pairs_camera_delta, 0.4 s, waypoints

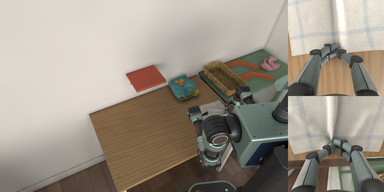R 646 120 1601, -11 67 73, -47 -68 56, 0, tips 0 -10 147, 12 2 146, -12 3 147. L 404 205 1531, 35 45 82, 31 77 -55, 0, tips 0 2 145, 12 -3 148, -12 -6 147. Base. Camera 1297, -3 -68 -74

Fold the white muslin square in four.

R: position x=+0 y=+3 z=+2 rotation rx=-1.7 ry=-2.1 rz=+2.0 grip=+1 thumb thumb_x=+0 thumb_y=+15 thumb_z=-7 index index_x=+0 index_y=-8 index_z=-4 middle middle_x=+0 middle_y=-12 middle_z=-5 | L: position x=+1 y=+1 z=-2 rotation rx=-0.7 ry=+0.1 rz=-0.1 thumb thumb_x=+0 thumb_y=+5 thumb_z=+0 index index_x=+0 index_y=-4 index_z=-1 middle middle_x=+0 middle_y=-4 middle_z=+0 | base forward=+1 left=+0 turn_left=+0.0
